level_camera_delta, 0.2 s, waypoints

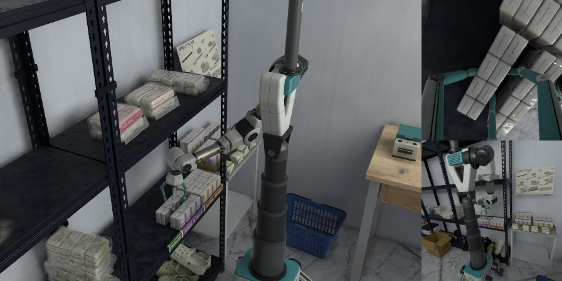R -192 1396 1833, -10 99 5, 88 11 -46, 67, tips 0 -40 200, 34 21 200, -34 22 200. Base. Camera 2117, 0 49 87, 100 0 0

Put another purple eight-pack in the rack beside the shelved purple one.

R500500500500500500527t500485500i516509500m487507500 B500500500
